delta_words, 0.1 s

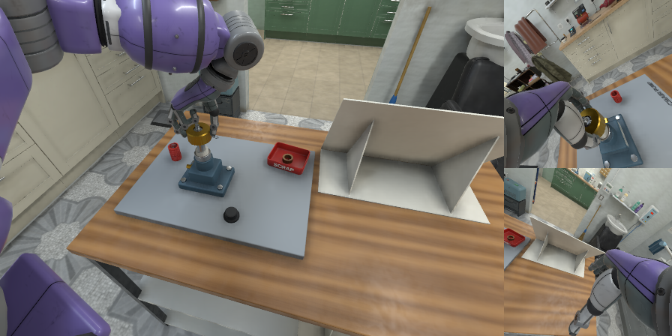R 349 129 104, 0 100 0, 52 0 86, 96, tips 15 -12 123, 21 106 124, 4 106 125, -13 107 122. L -124 319 444, 0 100 0, 100 0 -7, 48, tips 15 -15 124, 24 -78 125, 6 -79 125, -11 -43 56. Base. Head 31 45. Camera 1310, 0 71 71, 100 0 0

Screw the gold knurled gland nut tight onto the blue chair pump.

R right 0 L down 20 close 15t502473494i499513498m500514497r500500500 B500500500
